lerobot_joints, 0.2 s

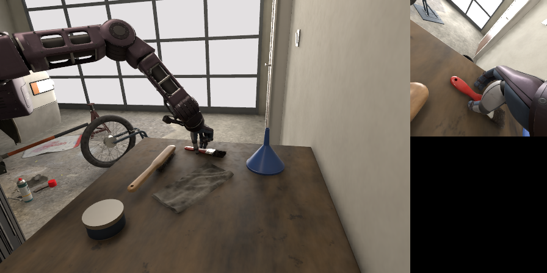R joints 101 -6 146 80 -70 -51 -123, 580 -217 12, 0 0 -100, 84 54 0, 33, tips 12 16 104, 20 62 105, 6 62 105, -9 34 55, -18 33 50. Torso joints 734. Camera 213 -872 381, 47 79 -40, 85 -53 -4
{"j1.pos": 100.8, "j2.pos": -5.9, "j3.pos": 145.9, "j4.pos": 79.7, "j5.pos": -69.6, "j6.pos": -51.2, "j7.pos": -123.4, "grip.pos": 41, "thumb_x.pos": 12.4, "thumb_y.pos": 16.5, "thumb_z.pos": 104.3, "index_x.pos": 20.2, "index_y.pos": 62.1, "index_z.pos": 105.2, "middle_x.pos": 5.6, "middle_y.pos": 61.6, "middle_z.pos": 105.2, "ring_x.pos": -8.6, "ring_y.pos": 34.0, "ring_z.pos": 55.1, "little_x.pos": -18.4, "little_y.pos": 32.9, "little_z.pos": 49.9, "t1.pos": 733.6}

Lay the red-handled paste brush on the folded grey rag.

{"j1.pos": 100.7, "j2.pos": -5.9, "j3.pos": 145.9, "j4.pos": 79.7, "j5.pos": -69.7, "j6.pos": -51.1, "j7.pos": -123.3, "grip.pos": 28, "thumb_x.pos": 12.4, "thumb_y.pos": 22.5, "thumb_z.pos": 104.4, "index_x.pos": 20.2, "index_y.pos": 57.1, "index_z.pos": 105.2, "middle_x.pos": 5.6, "middle_y.pos": 56.6, "middle_z.pos": 105.2, "ring_x.pos": -8.6, "ring_y.pos": 34.0, "ring_z.pos": 55.2, "little_x.pos": -18.2, "little_y.pos": 32.9, "little_z.pos": 49.9, "t1.pos": 733.6}
